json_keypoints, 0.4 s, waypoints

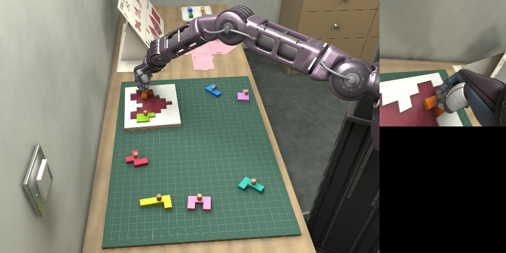R 4 -787 52, 2 1 -100, -41 -91 -2, 6, tips 13 28 104, 20 46 106, 5 47 106, -8 35 52, -18 33 47. Base. Camera 859 -207 788, -67 -32 -67, -42 91 -1
{"arm": {"points": [1.0, -787.8, 171.6, 8.9, -774.8, 51.9, -1.8, -798.4, 51.4], "thumb": [13.0, 28.4, 104.4], "index": [19.9, 46.4, 105.8], "middle": [5.1, 47.4, 105.6], "ring": [-8.2, 34.6, 51.7], "little": [-17.7, 33.5, 46.6]}, "base": [0.0, 0.0, 0.000]}

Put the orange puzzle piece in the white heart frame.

{"arm": {"points": [-0.7, -788.1, 161.3, 6.0, -777.7, 41.5, -2.3, -795.9, 41.1], "thumb": [12.7, 32.9, 103.2], "index": [19.5, 44.7, 105.2], "middle": [5.1, 45.9, 104.6], "ring": [-8.2, 34.8, 51.6], "little": [-17.4, 33.5, 46.4]}, "base": [0.1, -0.1, 0.001]}
